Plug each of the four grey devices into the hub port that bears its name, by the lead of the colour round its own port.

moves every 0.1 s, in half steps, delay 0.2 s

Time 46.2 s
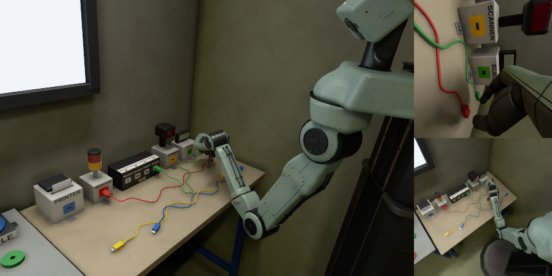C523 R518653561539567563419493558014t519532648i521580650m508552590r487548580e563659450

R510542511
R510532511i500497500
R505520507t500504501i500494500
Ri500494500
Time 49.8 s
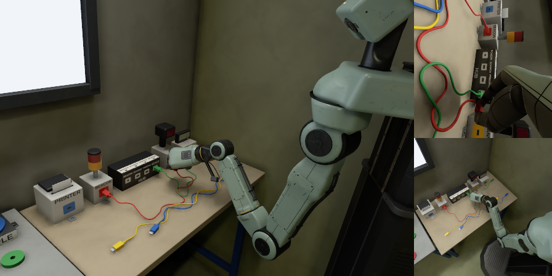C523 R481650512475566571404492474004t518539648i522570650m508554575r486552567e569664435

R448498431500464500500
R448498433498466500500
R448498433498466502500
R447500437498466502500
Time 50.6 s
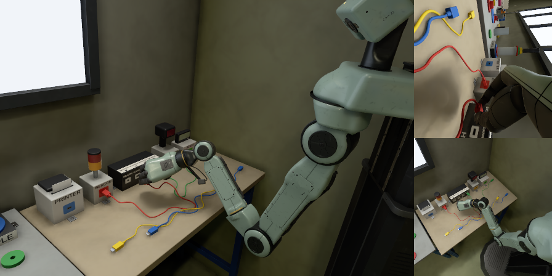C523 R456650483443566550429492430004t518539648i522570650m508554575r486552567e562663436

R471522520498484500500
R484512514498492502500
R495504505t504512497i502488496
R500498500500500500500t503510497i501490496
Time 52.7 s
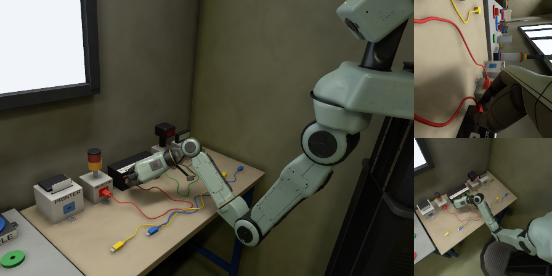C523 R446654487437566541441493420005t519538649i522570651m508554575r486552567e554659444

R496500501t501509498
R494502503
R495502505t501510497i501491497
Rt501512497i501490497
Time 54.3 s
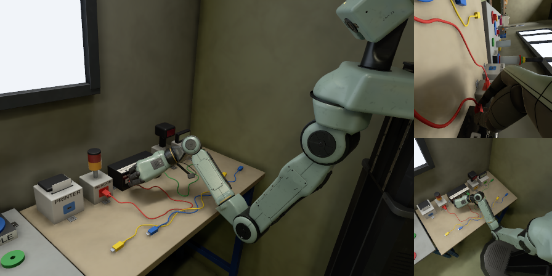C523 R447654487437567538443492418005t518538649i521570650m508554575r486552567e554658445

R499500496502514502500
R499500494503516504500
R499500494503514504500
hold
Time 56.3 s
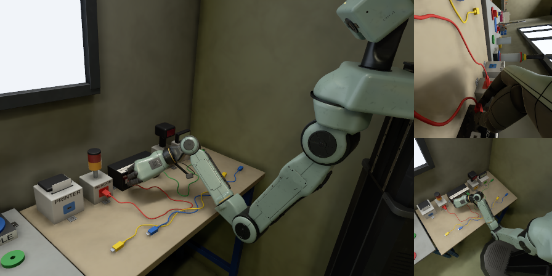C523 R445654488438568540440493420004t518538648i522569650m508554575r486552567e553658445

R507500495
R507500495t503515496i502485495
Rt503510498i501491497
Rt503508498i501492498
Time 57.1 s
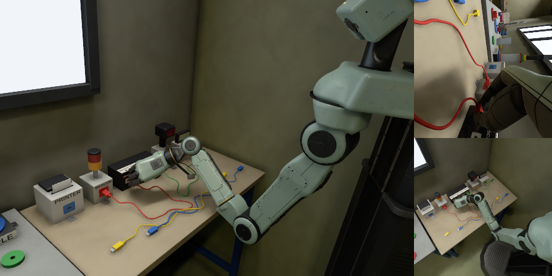C523 R447654487438568540440493420005t518538649i522570651m508554575r486552567e554659444

R499500496499514506500
R499500496499514506500
hold
R500500500500502502500
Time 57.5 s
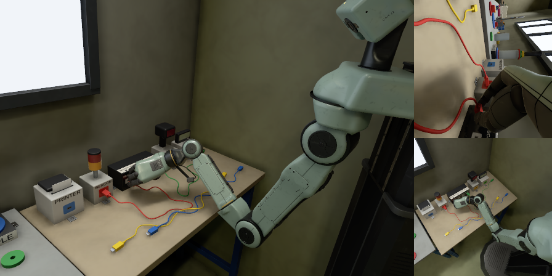C523 R447654487439566544435490425005t518538649i522570651m508554575r486552567e556660441

R500500500
hold
R500498500500498500500
R499498504498490498500
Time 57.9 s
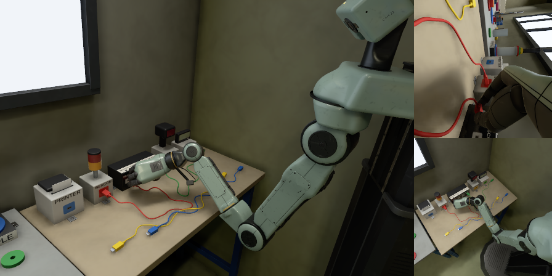C523 R447654487439565546432488427005t518538649i522570651m508554575r486552567e557661440

R497498507495482497500
R497500507495486497500
R497500505
R496500503
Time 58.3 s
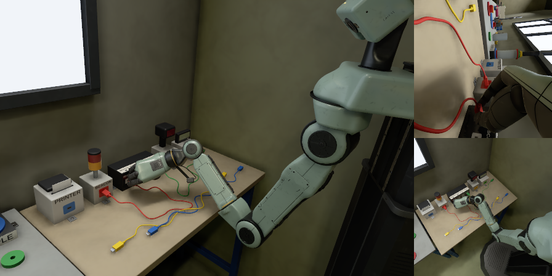C523 R446654487437566540438488423005t518538649i522570651m508554575r486552567e555660443

R496500503
R494502503t502510497i501490496
R495502505t502512497i501488496
Rt502514496i502487495
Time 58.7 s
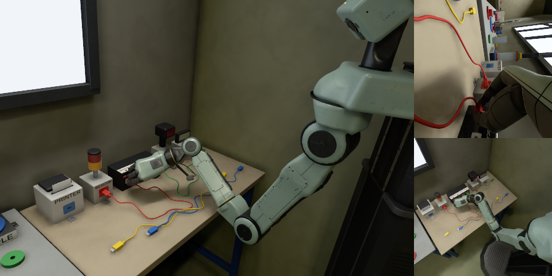C523 R446654487437567538439488421005t518538649i522570651m508554575r486552567e554659444

Rt502516495i502486495
Rt502518495i502484494
Rt502519494i502483494
R498502500i503483494
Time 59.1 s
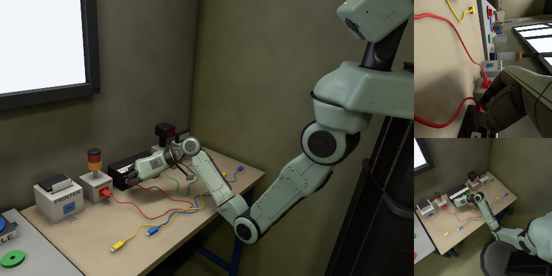C523 R445654488437567538439488421004t519538649i522569650m508554575r486552567e554659445

R504502497
R509500495
Rt502515496i502485495
Rt502510498i501491497
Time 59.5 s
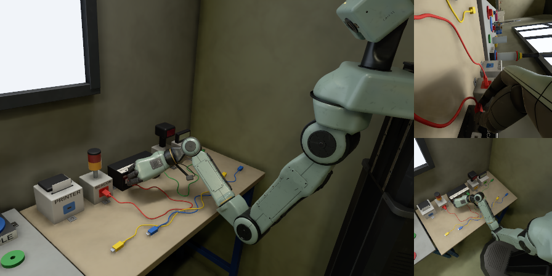C523 R446654488437567538439488421004t518538648i522569650m508554575r486552567e554659444

R500500500t502508498i501492497
hold
Ri501492498
R500500498504504499500
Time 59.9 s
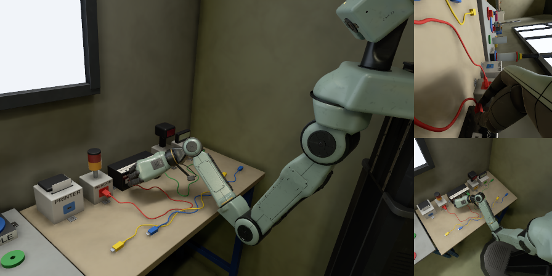C523 R446654487437567538439488421005t518538649i521570650m508554575r486552567e555659444

R499500496506508501500
R499500496506508501500
R501500496506508499500
hold
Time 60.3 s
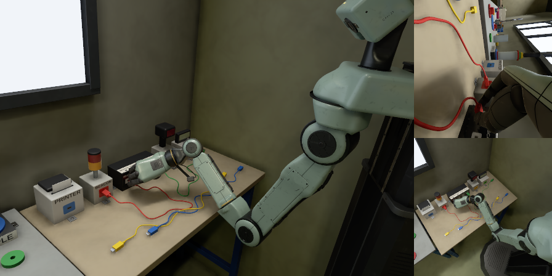C523 R446654487438566542437489423005t518538649i521570651m508554575r486552567e556660442

hold
hold
R499500504498492500500
R497498507496486499500
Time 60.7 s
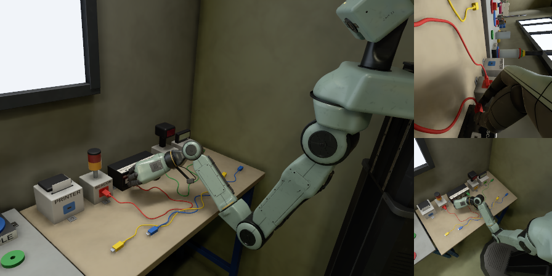C523 R447654487440565545434491425005t518538649i521570651m508554575r486552567e556660441

R495498507497490496500
R497500505498496498500
R496500501
R496502503
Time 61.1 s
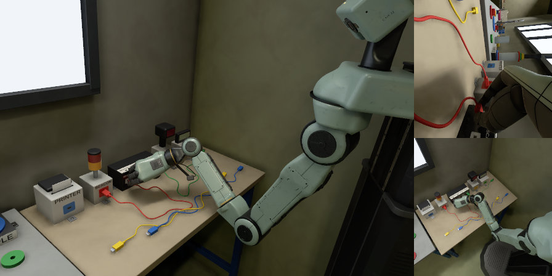C523 R446654487437567540439491421005t518538648i521570651m508554575r486552567e554659444

R494502503
R494502503t501510497i502489496
Rt501512497i502488496
Rt501514496i503486495
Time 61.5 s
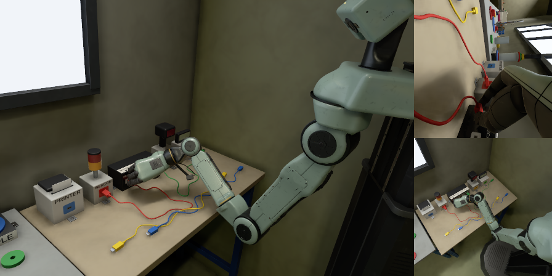C523 R445654488437567539440490421005t519538648i521570651m508554575r486552567e554659444

Rt501516496i503485495
Rt501517495i502483494
Rt501520494i502481493
R496500503504502499500t502525491i503475489
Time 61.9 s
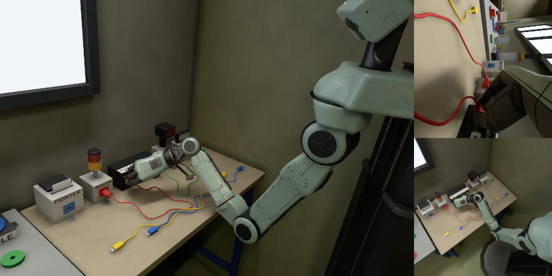C523 R445654488437567539440490421004t519538648i523569650m508554575r486552567e554659444

R494500503508506499500t503526491
R494502501
R494504501t509524492i489480490
R495500505t510515496i488487495
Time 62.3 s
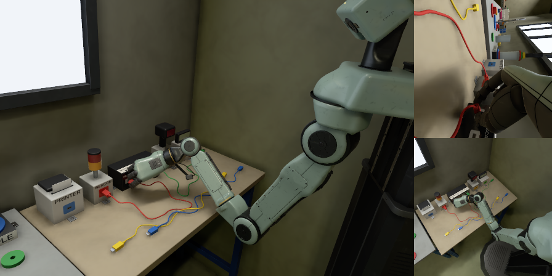C523 R445654488438566543438493422000t514542647i537563649m508554575r486552567e554659444

R493498507t511510498i490489496
R486500516t513516496i498483493
R485504520t510522493i501479492
R485506520t508526491i502476490
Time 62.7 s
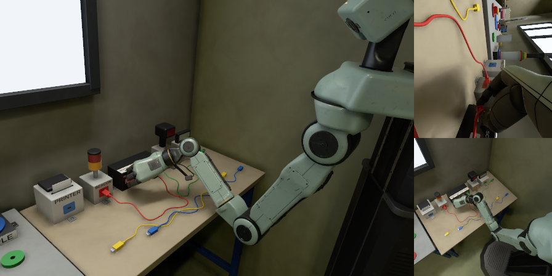C523 R445654487438566542438493422002t510540648i525568650m508554575r486552567e553659444

R488504512t507529490i503473488
R487502510i502471487
R488504512
R491502509t502522493i504477491m500500502r500499502
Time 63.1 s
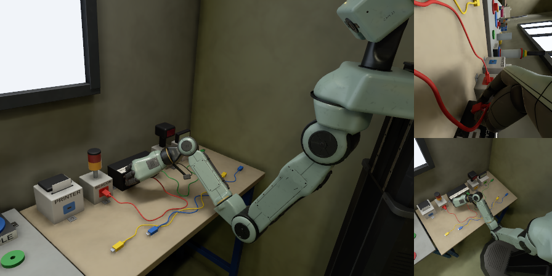C523 R443654490439566543438493422003t519540648i524570651m508554575r486552567e552658445

R497500505t500509497i501494497m500496505r500497507
R500500500t499497499i499507499m500499511r500498507
R502498498t498494500i498509499m500498510r500497509
R502496498t499493500i498509499m500500505r500499507
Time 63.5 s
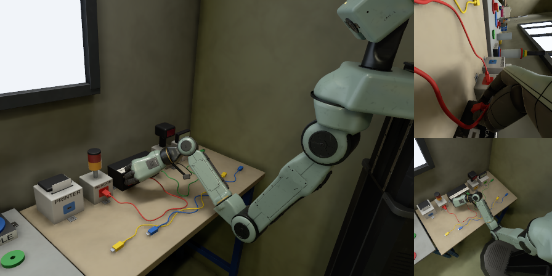C523 R443654490439566543438493422003t521539649i523570651m508553578r487550570e552658445

R502498498m499500503
Rt500499500i499501500m499501502
hold
R502500498500502500500m500501502
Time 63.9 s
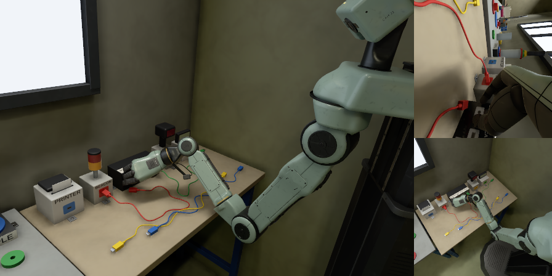C523 R443654489439566543438493422014t519533648i520580649m508551587r487548579e552658444

R510494488500508498500
R525486474500516498500
R537478460500526500500
R544472453500534500500
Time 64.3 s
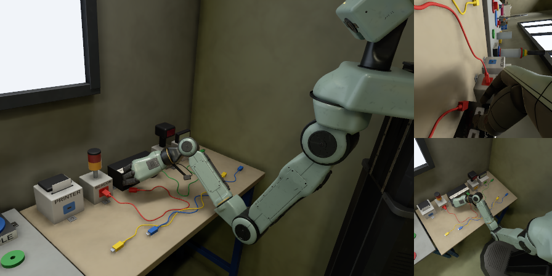C523 R444654489440566545436493424014t519533648i520580650m508552589r487548580e553659443

R542472454500538500500
R535476461500538500500
R524482470500536500500
R511488478500536500500
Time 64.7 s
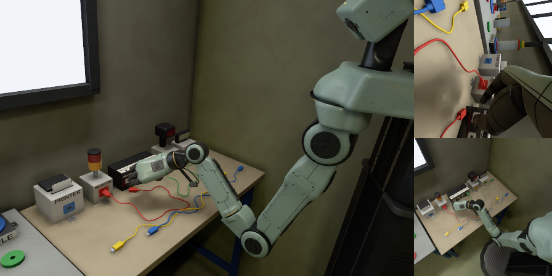C523 R453648480453567558419493442014t519533648i520580650m508553590r486548580e560663433

R500492486500536500500
R489496493500536500500
R484500500500538500500
R482500501502538500500
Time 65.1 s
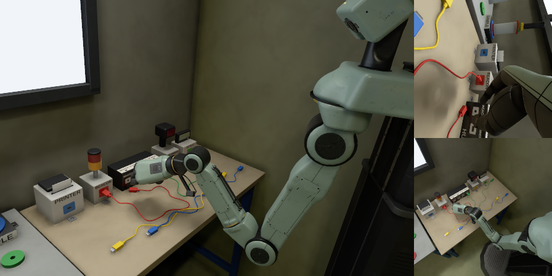C523 R457645475471567568406493467014t519533648i520580650m508553590r486548580e561664427

R480502501502536498500
R478504503500536498500
R475506508500536500500
R473510510500536500500
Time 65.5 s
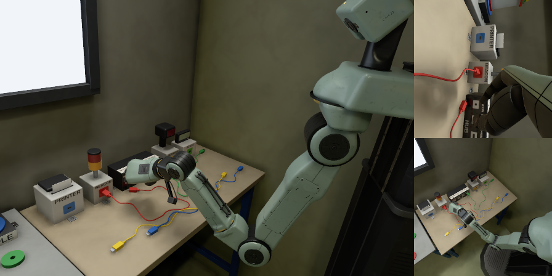C523 R454645475492567574400494495014t519533648i520580650m508553590r487548580e553662425

R471516512500536500500
R467518513500536500500
R471516512500530500500
R477514509500522500500
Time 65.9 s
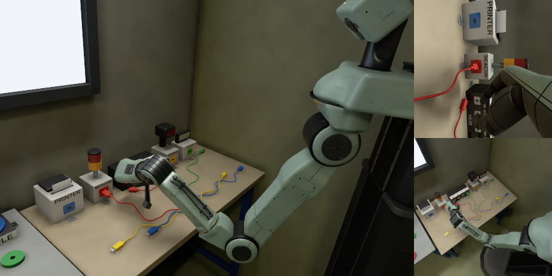C523 R449648477513567573403494523014t519533648i520580650m508553590r487548580e542657423

R487508506500512500500
hold
hold
R510496499495504509500
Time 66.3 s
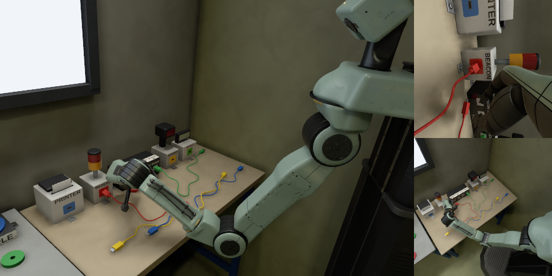C523 R445651479526567569409494541014t519533648i520580650m508553590r487548580e533653423

R520490497490508516500
R528486496485512522500
R533484493482514527500
R535484493482516527500
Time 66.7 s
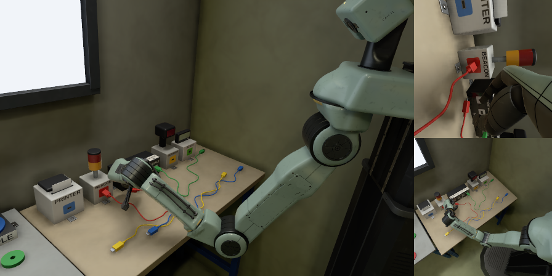C523 R447650479524571566411490544014t519533648i520580650m508553590r486548580e535654423

R536484495482516527500
R534486497482516527500
R530488500480516527500
R523492503480516527500
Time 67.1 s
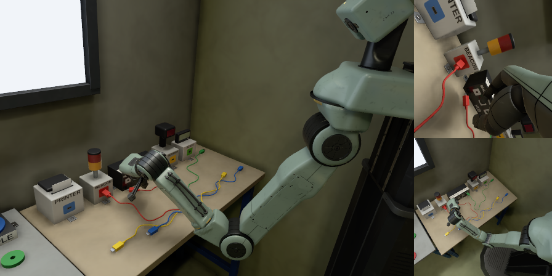C523 R454647477514584553420479556014t519533648i520580650m508553590r487548580e539656424

R519496507482516527500
R514500510482516527500
R508502515482516527500
R505504518482516527500
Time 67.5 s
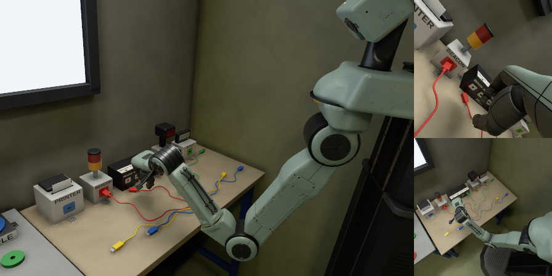C523 R459645477500592538433472568014t519533648i520580650m508553590r487548580e544658426

R505506518482516527500
R505508518482514527500
R505508518482514529500
R505508518480516529500
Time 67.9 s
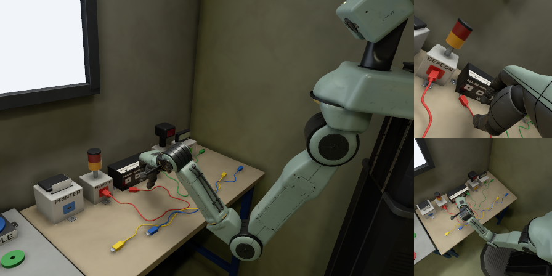C523 R460646480484595525448470580014t519533648i520580650m508553590r487548580e548660428

R505508518480516527500
R507510517482516527500
R506512515482516529500
R506514515482516529500
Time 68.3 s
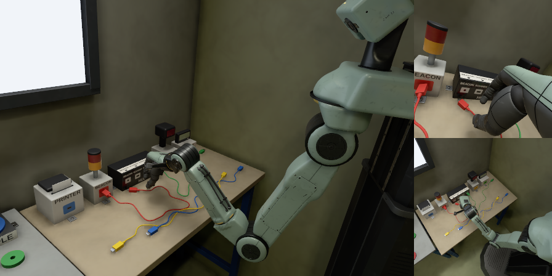C523 R460648483466593513464474590014t519533648i520580650m508553590r487548580e554662429

R508518515482516527500
R508524513482514527500
R510526513482514529500
R510528511482516529500
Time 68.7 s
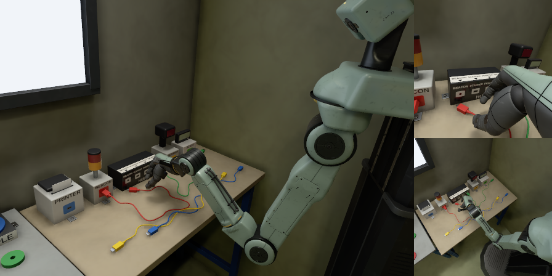C523 R461651486447585506481482596014t519533648i520580650m508553590r487548580e562664428

R510530511482516527500
R507526509485512522500
R507520507490510516500
R504510501495506509500
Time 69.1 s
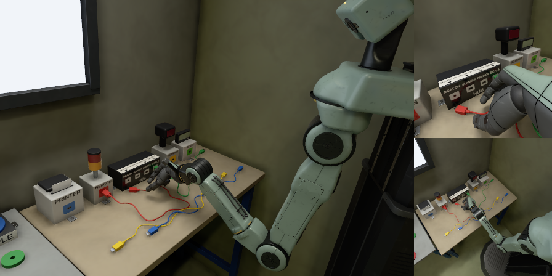C523 R462657489431572501495494600014t519533648i520580650m508553590r487548580e571666425

R500502500498502502500
hold
hold
R480502499
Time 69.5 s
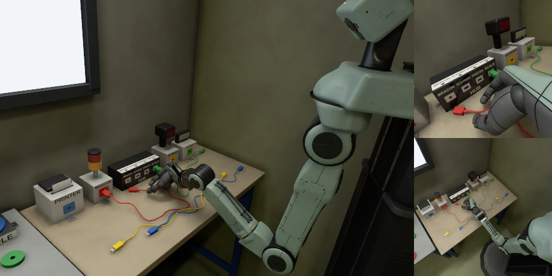C523 R463659490425567501500498600014t519533648i520580650m508553590r487548580e575666423

R460504500
R449508499500502500500
R447508499
R460510500500502500500
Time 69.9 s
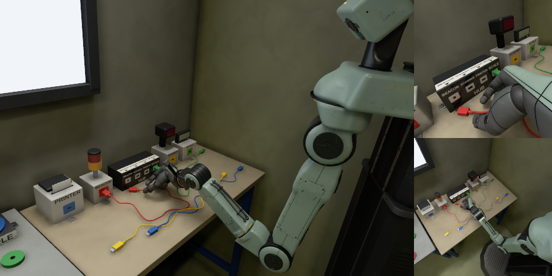C523 R458659490425567501500498600014t519533648i520580650m508553590r487548580e571666425

R474512500t500501500
R488510498t500504500i500497500
R496506499
Rt499504500i500496500
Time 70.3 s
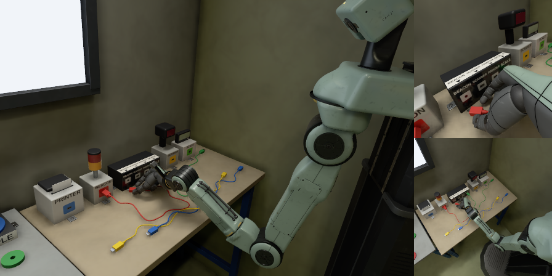C523 R449662490426567502502499600014t519533648i520580650m508553590r486548580e565665427

R500504502t499503500i500496500
R500504502t499504500
Ri501496500
R500500500t498504500i500496500
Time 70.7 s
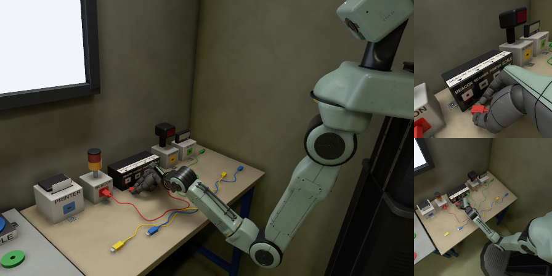C523 R448662489425567502501499600008t521537649i521576650m508553590r487548580e565665427

R500496500t498501500i500499500
R500488502t499508498i501493498m500500499r500500499
R500480502t500513496i502488496m500499496r500500496
R502476500t500509498i501491498
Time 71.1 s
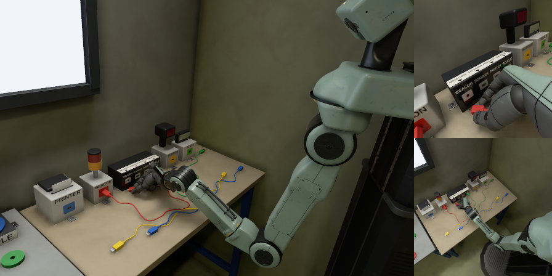C523 R448662489426567502502499600005t520539649i521573650m508553590r486548580e565665427

R500478500i501492498m500500496r500500496
R500486500t501508498m500500496r500500497
Rm500500496r500500497
Rm500500496r500501497
